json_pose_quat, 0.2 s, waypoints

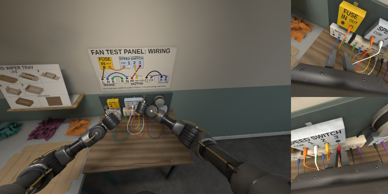R 710 31 1042, 71 5 -71, 8 -100 1, 11. L 592 239 1052, 66 25 -71, 35 -94 -1, 21. Base. Head 0 40. Camera 135 0 1642, 77 0 -64, 0 -100 0
{"right": {"position": [0.710, 0.031, 1.042], "rotation": [0.012, -0.923, -0.037, -0.383], "gripper": 0.011}, "left": {"position": [0.592, 0.239, 1.052], "rotation": [0.069, -0.911, -0.162, -0.372], "gripper": 0.021}, "base": [0.000, 0.000, 0.000], "head": [0.000, 0.699]}

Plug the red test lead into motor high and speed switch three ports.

{"right": {"position": [0.717, 0.032, 1.042], "gripper": 0.000}}
